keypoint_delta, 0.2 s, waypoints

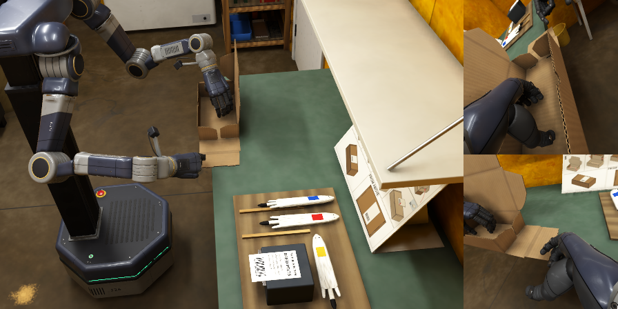R -184 995 1089, -8 68 73, 100 2 10, 44, tips 15 6 125, 15 87 125, 6 44 74, -10 40 66, -21 39 60. L -105 1013 1382, 9 100 2, -35 2 94, 63, tips 15 -7 124, 21 -85 125, 4 -85 125, -12 -86 121, -28 -88 109. Base. Camera 1870, -3 67 74, 100 5 0

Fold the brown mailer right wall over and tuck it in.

R497511482513487514502483510t500504500i500495500m499500500r500500499l501500500 L499513503501501492498500501t500498501i500499500m500500500r500500500l500500500 B500500500
